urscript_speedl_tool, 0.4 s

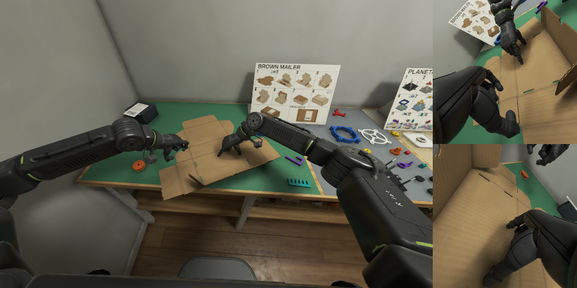R 58 514 412, 0 100 0, -100 0 -6, 61, tips 11 -11 103, 14 88 104, 5 37 63, -8 34 56, -17 33 50. L -145 430 343, 5 100 5, -72 7 -69, 25, tips 14 -13 91, 13 -65 92, 5 -37 62, -9 -33 56, -18 -33 51. Base. Head 2 47. Camera 525, 0 73 68, 100 0 0

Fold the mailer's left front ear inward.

speedl(in_tool([0.014, 0.018, -0.001, 0.00, 0.00, 0.44]), a=5) # right
rq_move(62) # right
set_thumb([0.005, 0.003, 0.000]) # right
set_index([0.000, 0.000, 0.000]) # right
set_middle([0.000, 0.000, 0.000]) # right
set_ring([0.000, 0.000, 0.000]) # right
set_little([0.000, 0.000, 0.000]) # right
speedl(in_tool([0.000, 0.000, 0.000, 0.00, 0.00, 0.00]), a=5) # left
rq_move(176) # left
set_thumb([0.000, 0.000, 0.000]) # left
set_index([0.000, 0.000, 0.000]) # left
set_middle([0.000, 0.000, 0.000]) # left
set_ring([0.000, 0.000, 0.000]) # left
set_little([0.000, 0.000, 0.000]) # left
set_base([0.000, 0.000, 0.000])
set_head([0.00, 0.00])
